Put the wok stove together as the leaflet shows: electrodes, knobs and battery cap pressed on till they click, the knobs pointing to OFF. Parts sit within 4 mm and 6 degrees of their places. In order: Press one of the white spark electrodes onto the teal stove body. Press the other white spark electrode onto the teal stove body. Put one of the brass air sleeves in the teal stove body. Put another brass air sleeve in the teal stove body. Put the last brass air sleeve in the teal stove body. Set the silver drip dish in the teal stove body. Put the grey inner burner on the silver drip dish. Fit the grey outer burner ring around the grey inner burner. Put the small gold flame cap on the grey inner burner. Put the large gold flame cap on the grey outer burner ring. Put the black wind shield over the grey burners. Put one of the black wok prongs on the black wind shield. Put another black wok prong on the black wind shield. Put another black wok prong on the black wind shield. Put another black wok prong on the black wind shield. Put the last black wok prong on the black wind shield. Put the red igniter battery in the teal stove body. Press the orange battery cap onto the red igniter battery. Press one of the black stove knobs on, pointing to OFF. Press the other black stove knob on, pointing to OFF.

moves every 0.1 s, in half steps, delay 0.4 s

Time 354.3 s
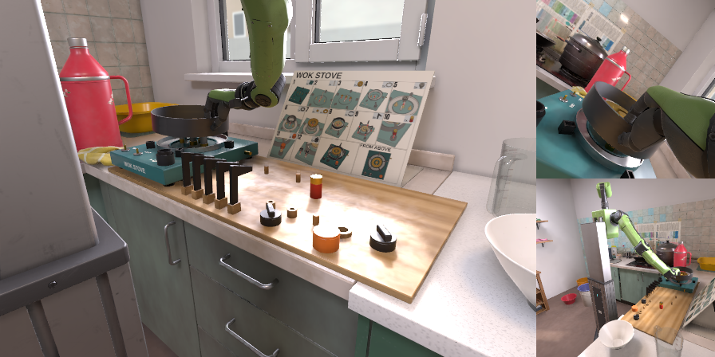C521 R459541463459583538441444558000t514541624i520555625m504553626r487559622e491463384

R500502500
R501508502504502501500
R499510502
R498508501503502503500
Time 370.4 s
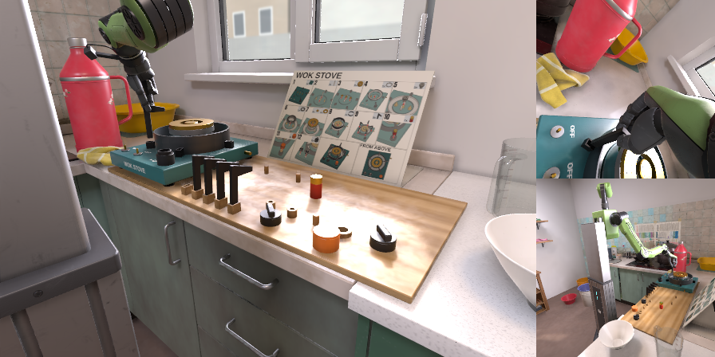C521 R412530478518598506477498597003t515538624i524555625m506557625r490543556e453481392

R499500498500502500500
R501500498
R501502498
R500504500500500500500
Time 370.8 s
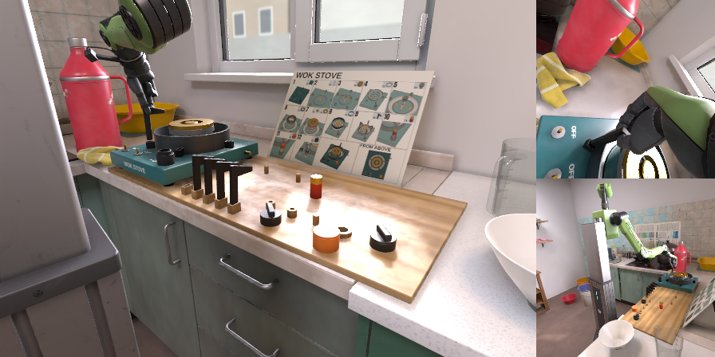C521 R411531479517598506477498597003t515538624i524555625m506557625r490543556e452481392

R500506500
R500504500
R499506498
R498506499
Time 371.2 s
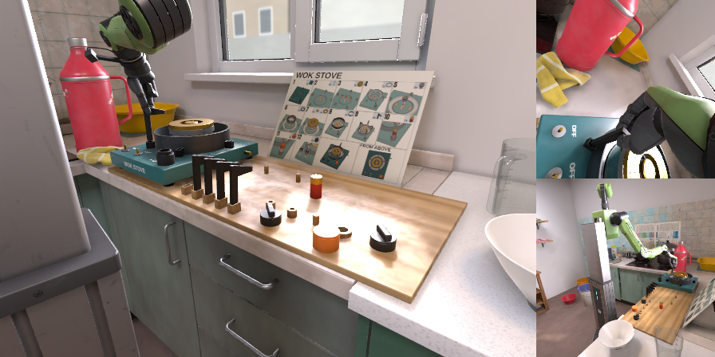C521 R412532479517598505478499598003t515538624i524555625m506557625r490543556e453482392

R498506499500500500500
R498508499
R497510497500500500500
R497508497
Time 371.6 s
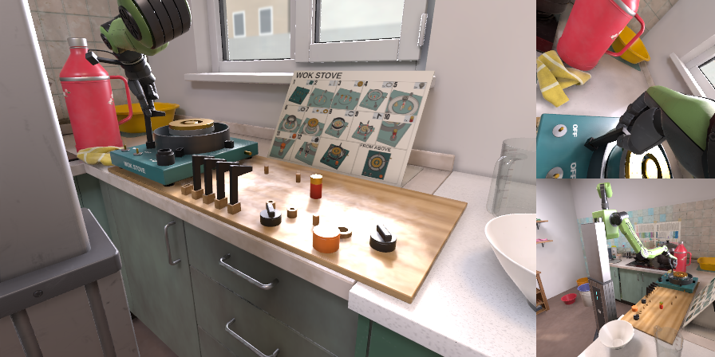C521 R412533479517598505478499597003t515538624i524555625m506557625r490543556e452482392

R499508498500500500500
R499508498500498500500
R497508497
R497506497
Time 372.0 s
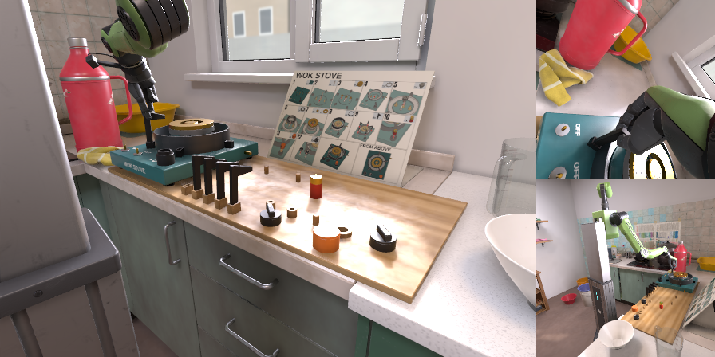C521 R411535478516599505477499597003t515537624i524555625m506557625r490543556e452482392

R499504498
hold
hold
Rt501507498i499496499m500497499
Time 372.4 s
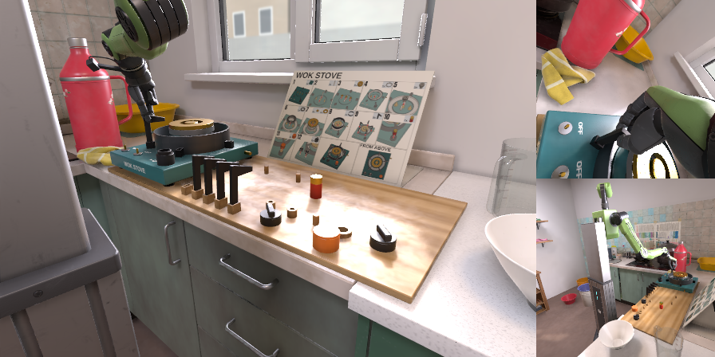C521 R411537478516599505476499597003t515537624i524555625m506556625r490543556e451482391

Rt499500500i500499500m500499500
R499498498t500498500i500502500m500502500
Rt500497500i500503500m500503500
R498492501500502500500t500497500i500504500m500504500
R500480500501504502500t500501500i500499500m500500499
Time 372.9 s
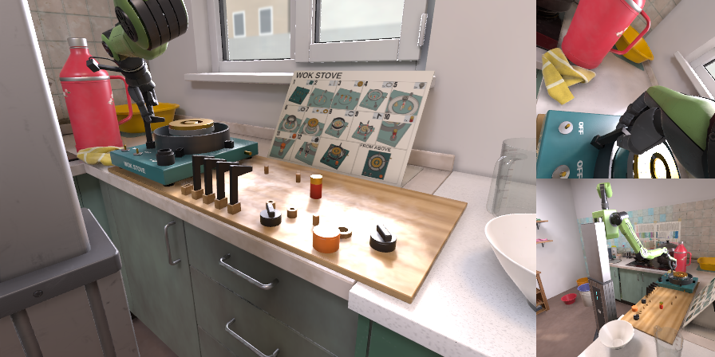C521 R411537478516599505476499597004t515537624i524556626m506556625r490543556e451482391

R503462497504504501500t500496500i500506500m500505500r500498504
R511454488507504502500m500504501r500499505
R531466470512502505500i499505500r500499505
R549484453515500508500t501498500r500499505
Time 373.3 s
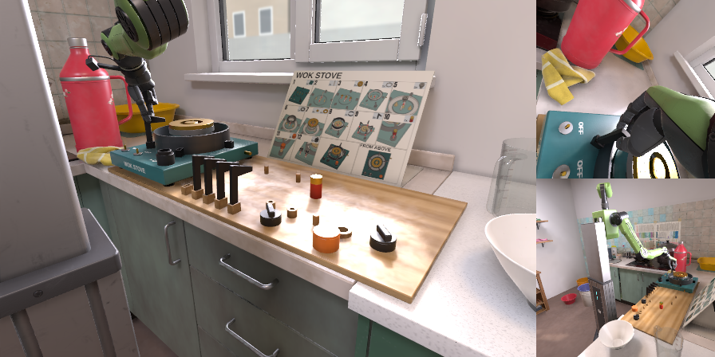C521 R411536478516599504478499597011t514534625i525559626m506560625r490543556e451482391

R542496457511500509500r500499505
R525504472506500507500
R509506489
R499504498500500500500
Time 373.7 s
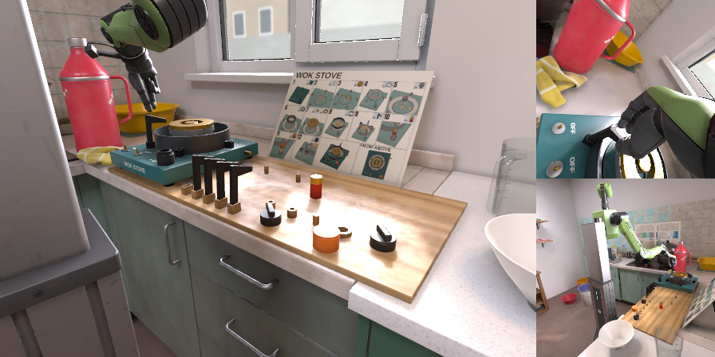C521 R414529475514599509480494598018t514531625i524564626m506564625r490542561e460481389

hold
R499500498
B499500501
B494500510
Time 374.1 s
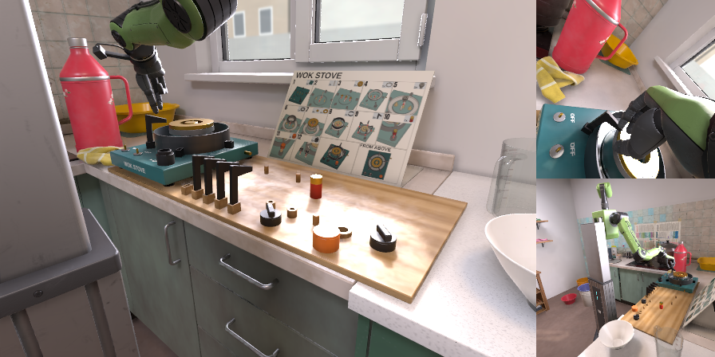C521 R421529469509598515480487597019t515530625i524564626m506564626r490541566e472479383

B486500527
R498498499 B477499545
B470498557
B468498559
